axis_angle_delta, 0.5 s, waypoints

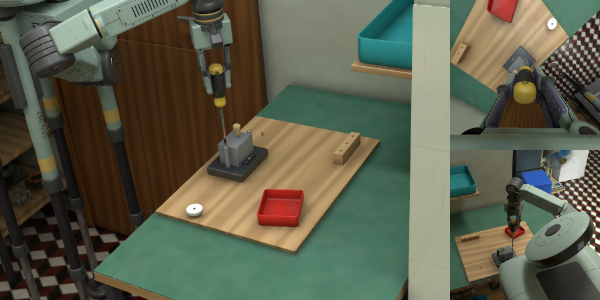R 629 -44 266, 0 0 -100, -74 -68 0, 31. Base. Camera 1503 -1283 1008, -49 70 -52, 85 52 -11

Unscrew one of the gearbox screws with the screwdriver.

position: -0.1 -0.1 0.1; rotation: 0.00 0.00 -1.00 37.8; gripper: 0.0
base: 0.0 0.0 0.0
